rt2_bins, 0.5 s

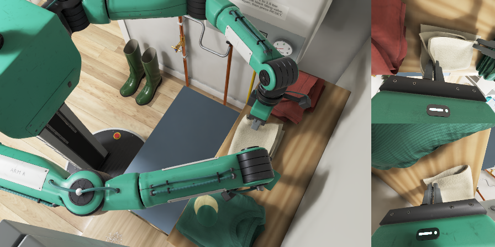R 781 108 1267, 7 28 -96, -98 18 -2, 4. L 717 232 1276, -1 -25 -97, 1 -97 25, 5. Base. Camera 767 -171 2142, -25 32 -91, 87 49 -6

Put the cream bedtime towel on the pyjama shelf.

0 127 124 132 128 128 128 255 129 127 128 128 128 128 255 128 128 128
